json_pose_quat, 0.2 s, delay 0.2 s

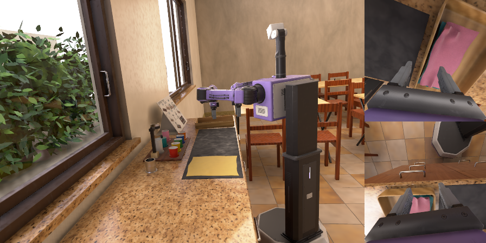R 465 43 96, 0 0 -100, -90 44 0, 66. L 549 218 96, 0 -1 -100, 90 -44 0, 66. Base. Camera -1177 1232 543, 90 -38 -23, -41 -91 -10
{"right": {"position": [0.465, 0.043, 0.096], "rotation": [0.001, -0.531, 0.848, -0.001], "gripper": 0.066}, "left": {"position": [0.549, 0.218, 0.096], "rotation": [0.003, 0.847, 0.531, -0.001], "gripper": 0.066}, "base": [0.000, 0.000, 0.000]}

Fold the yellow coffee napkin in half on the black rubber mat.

{"base": [0.000, 0.000, 0.060]}
